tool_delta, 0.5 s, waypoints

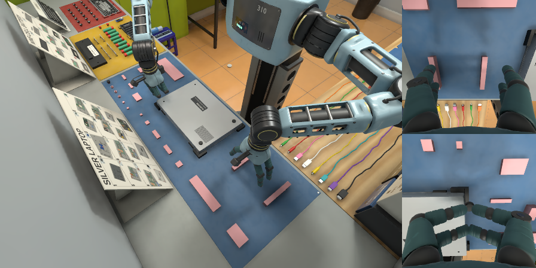R -201 691 666, 4 100 4, -60 -1 80, 5, tips 19 -10 109, 19 12 110, -19 5 107, -19 -6 107. L 144 639 298, 0 100 -1, -59 0 81, 112, tips 19 66 131, 19 -66 131, -19 -66 131, -19 66 131. Base. Camera 750, -2 84 55, 100 2 0

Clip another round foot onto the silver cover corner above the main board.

R481464517501499500495t500506496i500490493m500494496r500506496 L500500500i500500500m500500500r500499500
